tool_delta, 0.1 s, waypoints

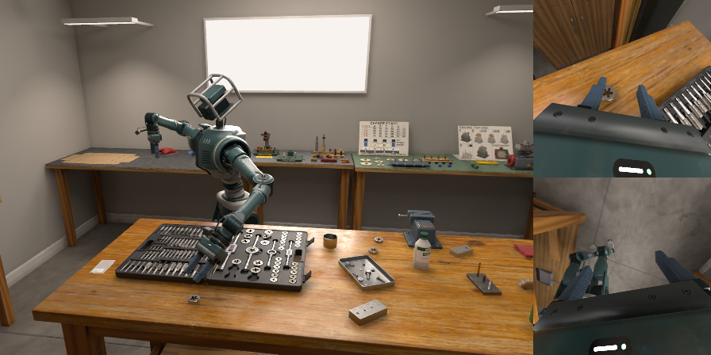R -654 516 2178, 0 100 -1, -45 1 89, 110. L -247 670 1111, -61 62 -49, -63 -1 78, 54. Base. Camera 756, 0 29 96, 100 1 0

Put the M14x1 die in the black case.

R500500501499500500500 L497487511510504492500 B500500500
